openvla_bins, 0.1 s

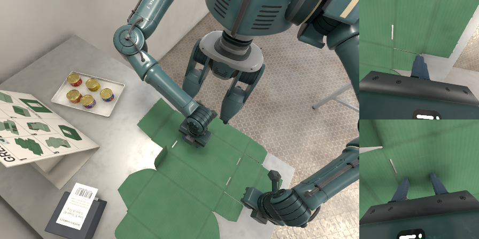R 49 88 690, -6 43 90, 83 53 -20, 55. L 235 289 567, -7 43 90, 83 53 -19, 0. Base. Camera 670, 6 -43 -90

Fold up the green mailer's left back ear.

128 128 128 128 128 128 128 129 137 130 128 128 128 0 128 128 128
